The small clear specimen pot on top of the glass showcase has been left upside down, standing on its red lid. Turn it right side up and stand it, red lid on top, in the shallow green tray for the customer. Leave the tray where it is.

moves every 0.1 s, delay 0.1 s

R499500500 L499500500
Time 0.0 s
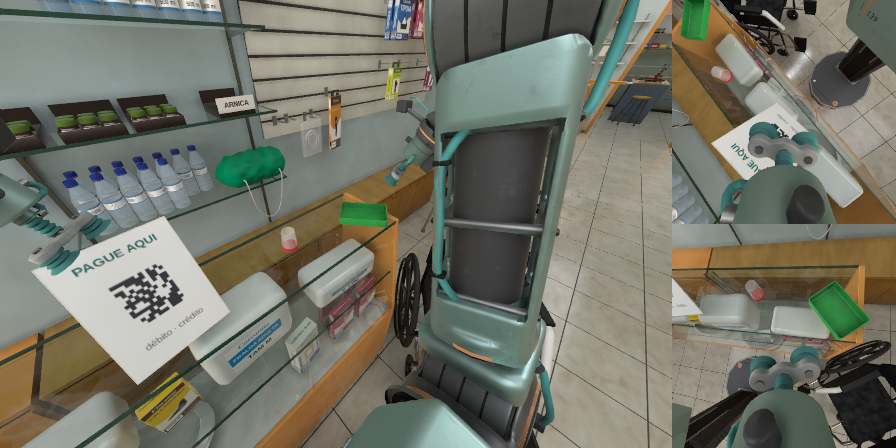C538 R531557368453586521545504589040e527492297 L422546297534592519480527406040e402505213

R493502506501500499500e499500499
R484506514502501497500e494501499 L500500500
R474509521504501496500
R466512527505502494500
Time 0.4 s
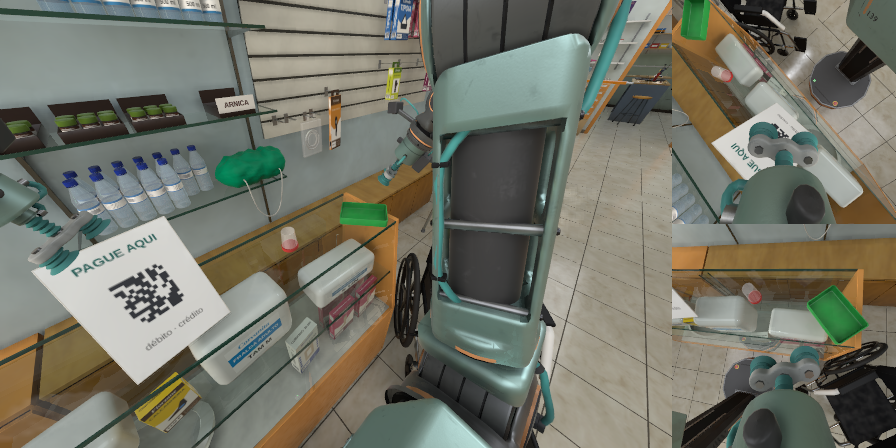C538 R526559372455586523546501589040e525492297 L422546297534592519480527406040e402505213

R460514528505502493500
R458516527506501493500
R458517524506501494500e461517508
R458518521506501494500
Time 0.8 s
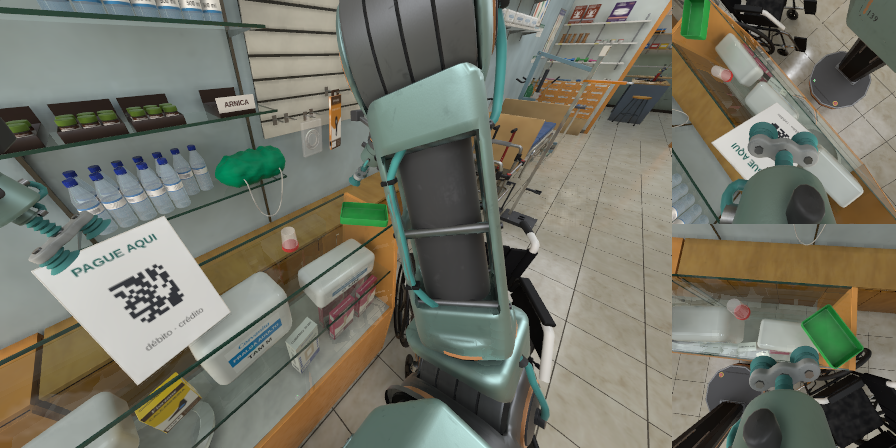C538 R507566385465588531547488587040e508499302 L422546297534592519480527406040e403505212

R457521517506500494500
R456523512506499493500
R456525504505498493500e472513493
R457526496504496494500e484505488
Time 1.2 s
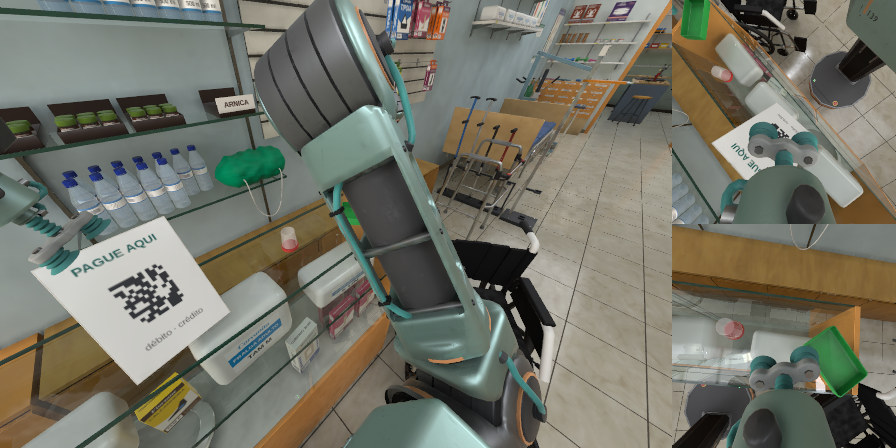C538 R491574390472589536545479587040e496505302 L422546297534592519480527406040e402505212

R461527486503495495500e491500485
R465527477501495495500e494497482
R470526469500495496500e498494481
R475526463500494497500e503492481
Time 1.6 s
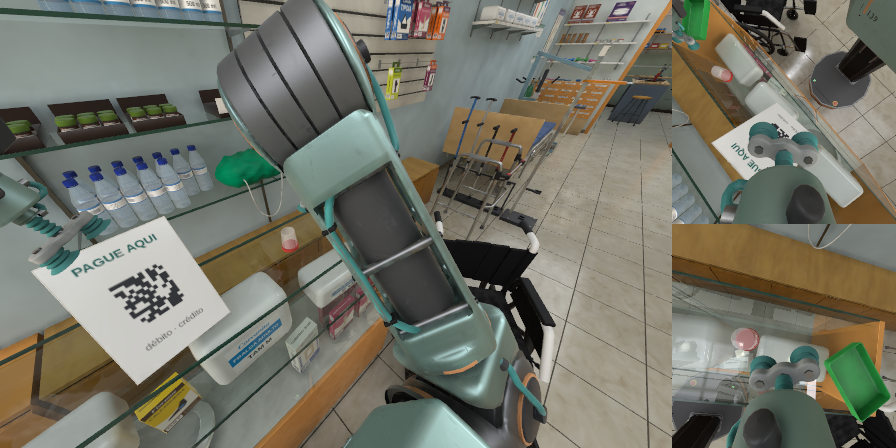C538 R474586383476590537537473589040e491506296 L422546297534592519480527406040e402505212

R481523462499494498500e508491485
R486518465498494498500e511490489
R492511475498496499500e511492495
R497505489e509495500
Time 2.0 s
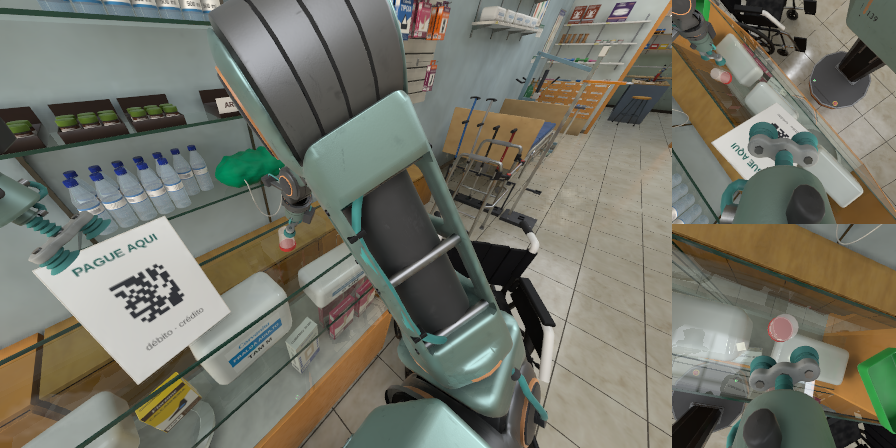C538 R467595368476591534528473592040e494502290 L422546297534592519480527406040e402505213

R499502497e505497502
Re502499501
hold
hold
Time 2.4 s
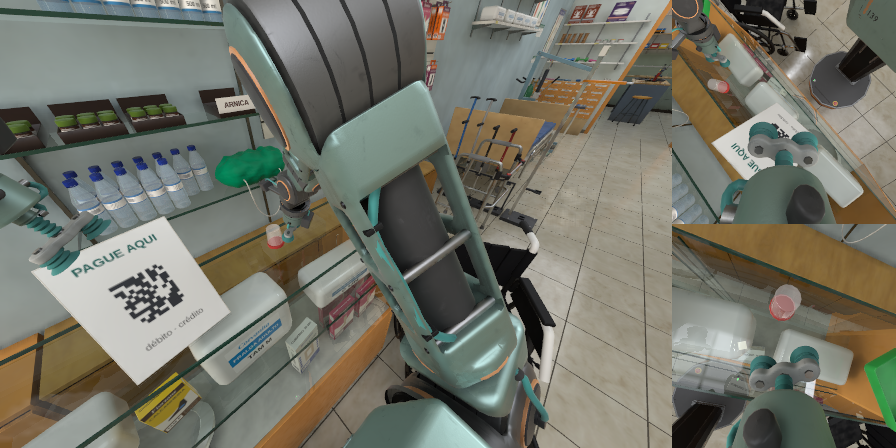C538 R466596366476591533528474593040e496501290 L422546297534592519480527406040e402505212

R498499500
R488497504502498502500e505498506
R477496509504497503500e506499510
R472500511501496500500e504503518
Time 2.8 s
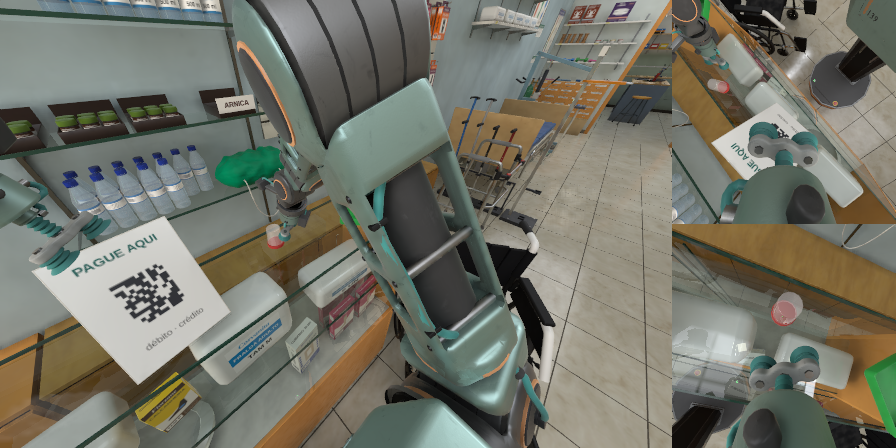C538 R462595367474590534526473592040e497501291 L422546297534592519480527406040e402505213

R472505510498496498500e499508521
R481504507498497498500e497507514
R492501503
hold
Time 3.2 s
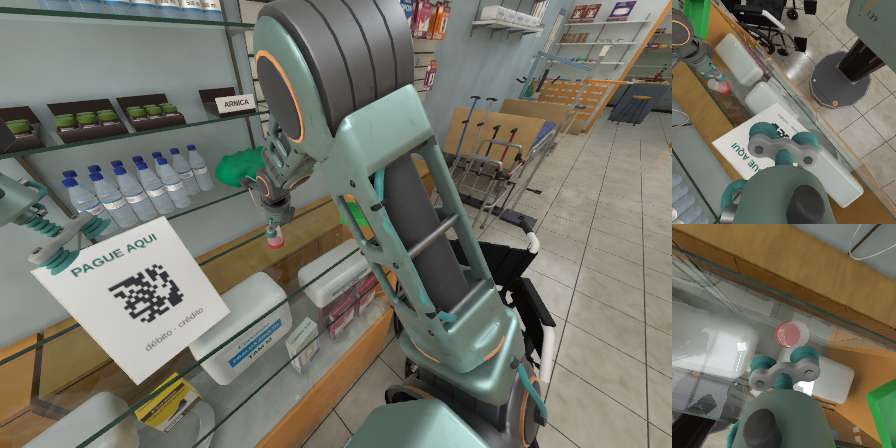C538 R453596370474591531521474594040e498503297 L422546297534592519480527406040e403505212

hold
hold
hold
R495504503494500495500
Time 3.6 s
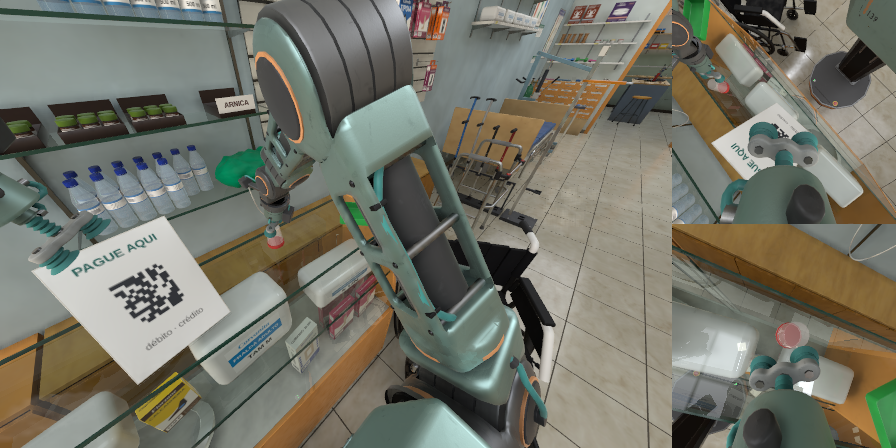C538 R453596371474591532521474594040e497503298 L422546297534592519480527406040e402505213

R491506506488500490500
R490507507485500488500
R491508507485500488500
R493509506486499488500
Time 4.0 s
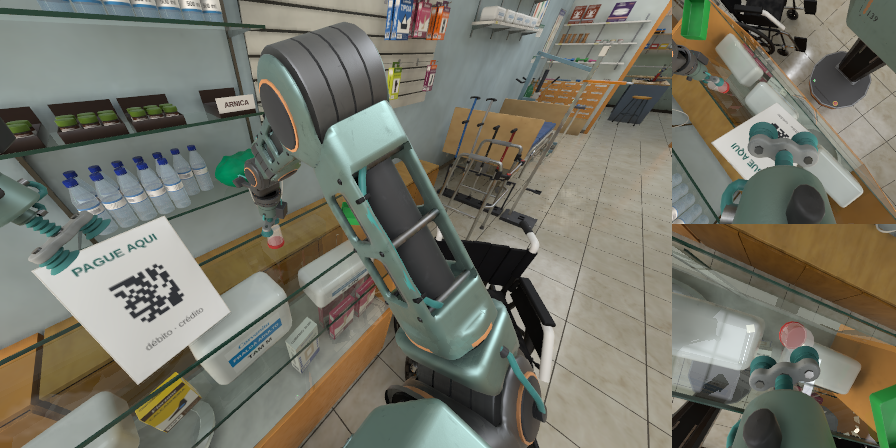C538 R449598373488598515519487597040e495508305 L422546297534592519480527406040e402505212

R496510504487500489460
R498513501492500493500
R499514500
R500510500
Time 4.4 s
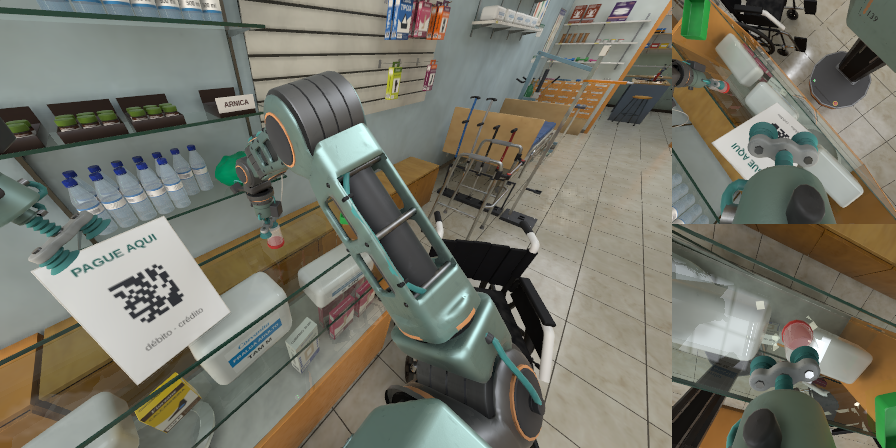C538 R447604374501600500518500598000e492516316 L422546297534592519480527406040e402505212

R500504499
R500492496501500502500
R500484493502500504500
R500482487505500507500
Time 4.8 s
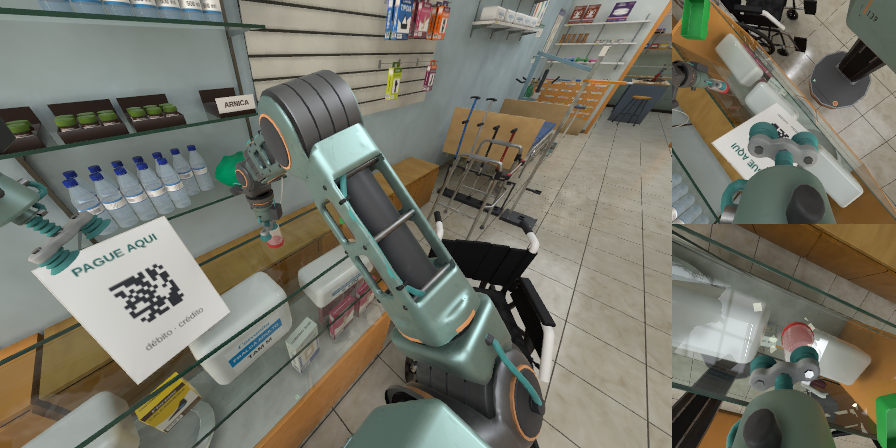C538 R447603373499600504518496598000e491516315 L422546297534592519480527406040e403505212

R500485482505500508500e507479474
R501490486502500506500e505487483
R500497494e505495497
R499501500496500501500e505499504
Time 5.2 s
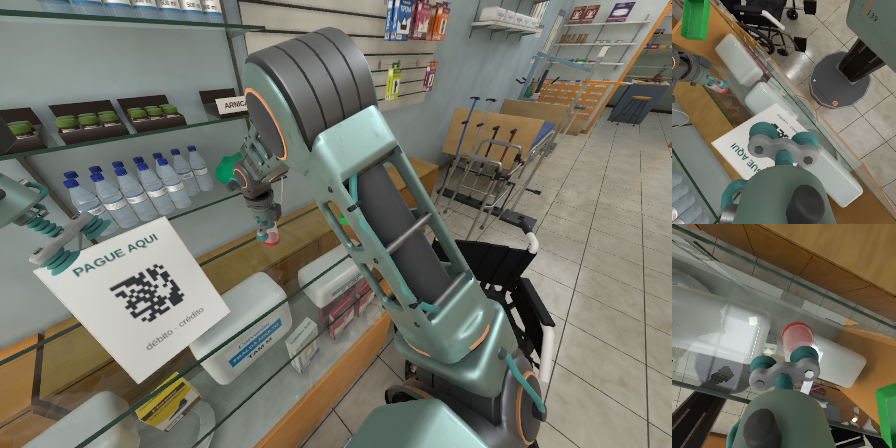C538 R447598368491599514518488598000e492508304 L422546297534592519480527406040e402506213

Re504500505
R501500501496499501500
R501499499496499501500
hold
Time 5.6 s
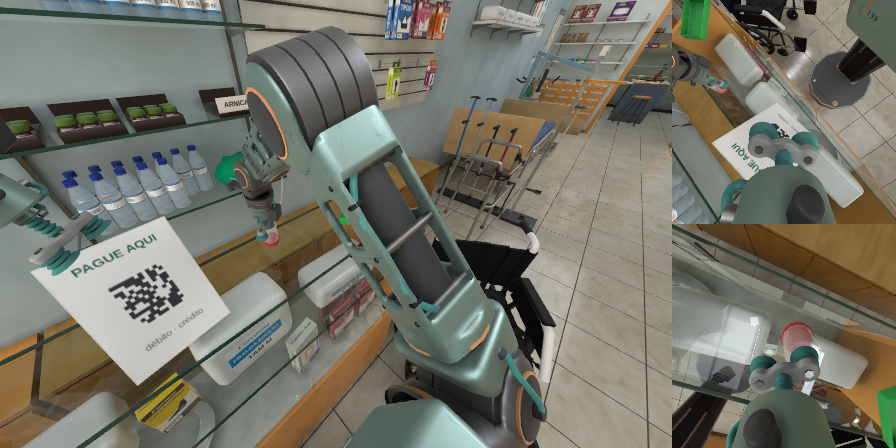C538 R447598368490599512518490598000e492508304 L422546297534592519480527406040e402505212

R500500498497499501500
R501500488501495505500
R502500476504490509500
R503498464505486510500e515481472
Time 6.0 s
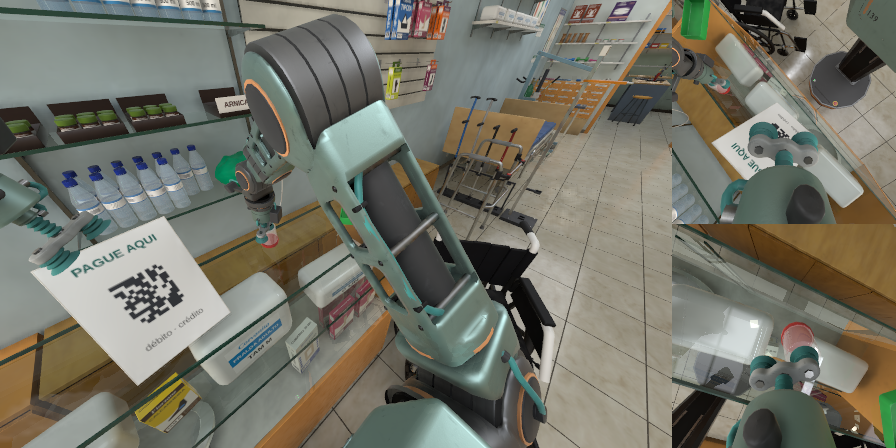C538 R448598364485598515514487598000e493507301 L422546297534592519480526406040e402505212

R503497457503486508500e520480474
R502497455498488500500e517484478
R501498456492492492500e516488488
R500503461487495487500e511494500
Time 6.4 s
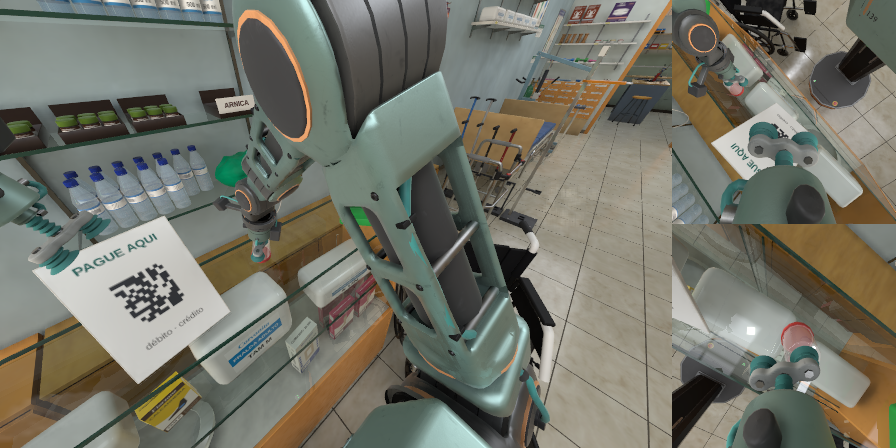C538 R449597347477596518497481598000e498499289 L422546297534592519480527406040e402505213

R500507465485498485500e505499510
R500513472486499486500e497504514
R500518479488499489500e494507518
R500516488492500493500e497506519
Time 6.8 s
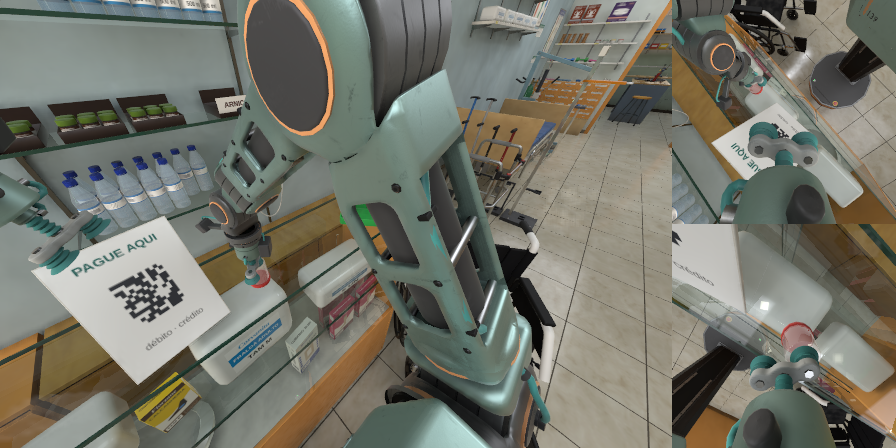C538 R449601332495600503492497600000e499499288 L422546297534592519480527406040e402505213

R500512496498500496530e501503517 L501501501500499500500
R500506499 L507508506503493502500
R501501500498500500500 L513516511506487503500
R503490503496500501500 L515520514507485503500
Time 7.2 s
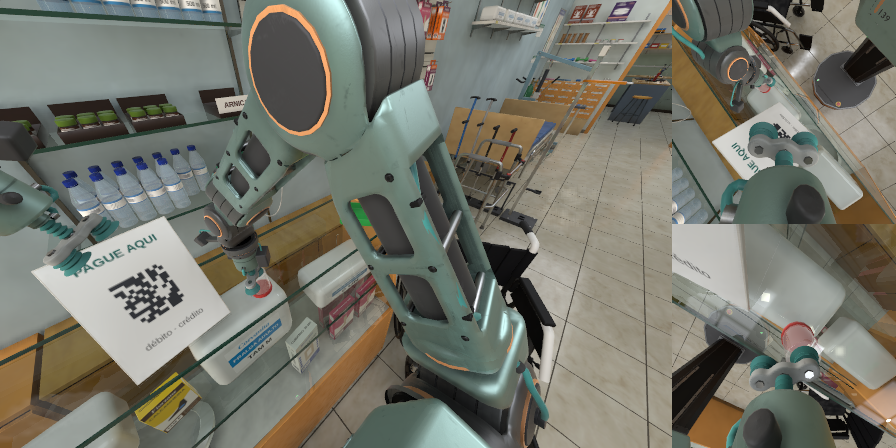C538 R449605330500600502492498600040e498501293 L424548299530592524487529405040e400507212

R506480509496500502500 L516521516507484503500
R514475519493499505500 L518524518507483503500
R521474527491498508500 L520527519506483504500
R524477534489497509500 L521531521505483504500
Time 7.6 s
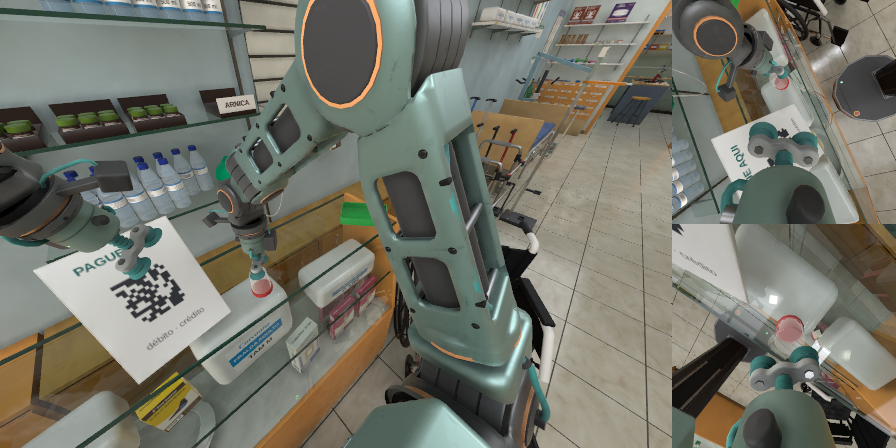C538 R453597336495600494491506599040e506498297 L431559306518590539508538408040e396512216

R526481537488497509500 L521536523505484503500
R527485538488497509500 L520540523504486503500
R527487538488497510500 L519541522502487502500
R527488538488497510500 L519542521499490501500e517515539
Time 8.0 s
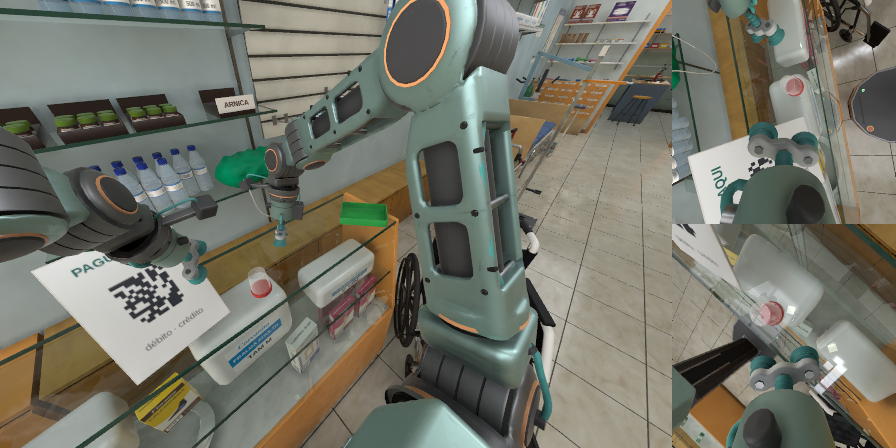C538 R465588352482595476484521597040e523499312 L440575315504589546527544414040e399515227

R527489538489497509500 L519542520497493501500e517518538
R526491536489498509500 L515540517496495500500
R522493531490498508500 L512533513496497499500
R513496518494498505500 L507519507
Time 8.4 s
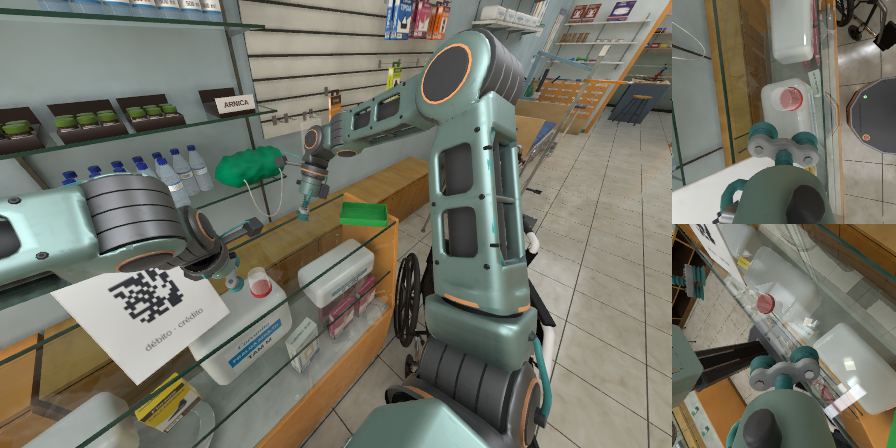C538 R476584368470586460477534591040e539508327 L447592323500591542536539415040e406522242

R504498505 L502508501499500500500
hold
hold
hold
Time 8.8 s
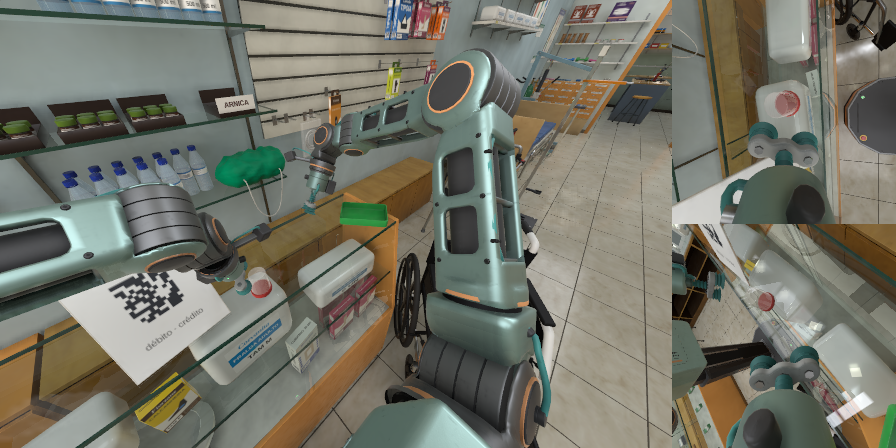C538 R478583371468584457475536590040e544513333 L449596325500591540536538415040e409524247

hold
hold
hold
hold
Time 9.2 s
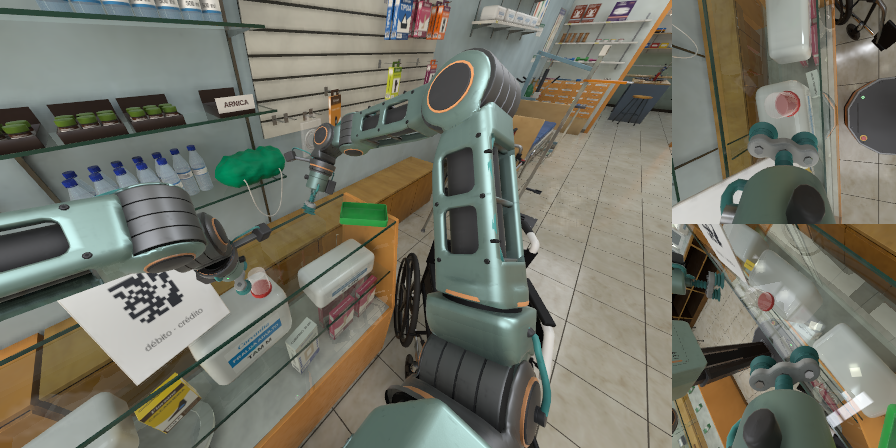C538 R478583371468584457475536590040e543512332 L449596325500591540536538415040e408524246

hold
hold
R500500500
hold
